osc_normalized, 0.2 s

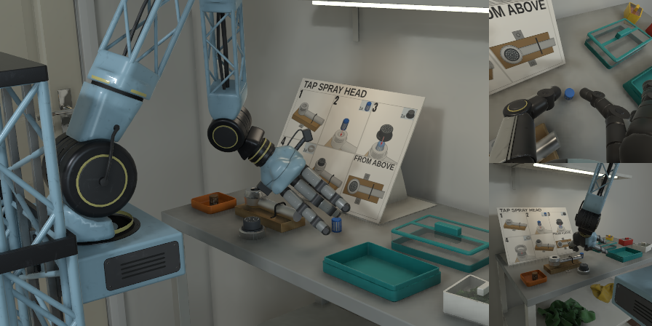R 601 21 59, 63 -39 -67, -48 -88 6, 34, tips 0 -30 176, 30 124 157, 0 28 178, -30 125 157. Camera -428 -1311 628, 51 82 -27, 84 -54 -5

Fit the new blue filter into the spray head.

[0.016, -0.007, -0.093, 0.000, 0.000, -0.014, 0.66, 0.000, 0.031, 0.001, 0.000, 0.000, 0.000, 0.000, -0.035, 0.000, 0.000, 0.000, 0.000]
